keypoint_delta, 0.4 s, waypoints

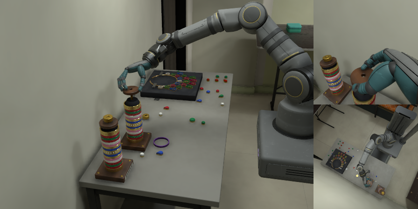R -106 480 1010, -12 67 -74, -99 -10 7, 41, tips 12 11 104, 18 58 104, 3 72 106. Base. Camera 709, -2 48 88, 100 4 0

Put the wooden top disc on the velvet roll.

R499518500489500501517503498t499509499i500501500m500491499 B500500500
